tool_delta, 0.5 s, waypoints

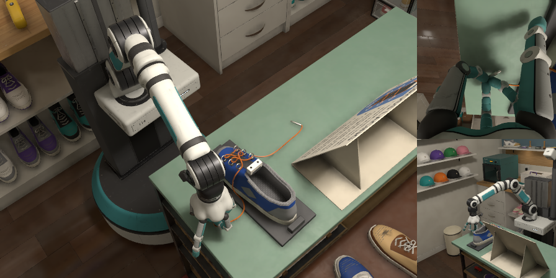R -75 1088 511, 0 100 0, 98 0 -18, 3, tips 0 -8 133, 101 -33 139, 7 9 134, -6 7 133, -96 -31 141. Base. Camera 1114, -7 81 58, 100 8 0

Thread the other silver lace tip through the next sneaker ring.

R499503491497497493497t500504497i501500500m496495495r503497497l502501502 B500500500
